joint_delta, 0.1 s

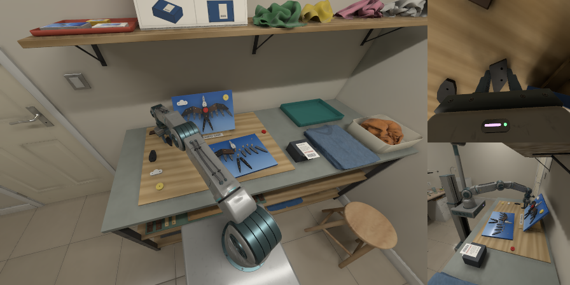R joints -21 73 3 36 -3 71 -8, 726 261 853, -1 0 -100, 50 -87 0, 35. Torso joints 532. Base. Head -14 47. Camera 1 130 1543, 66 -17 -73, -25 -97 0

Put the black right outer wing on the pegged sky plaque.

R501480500509500510500486 B500500500 E500500
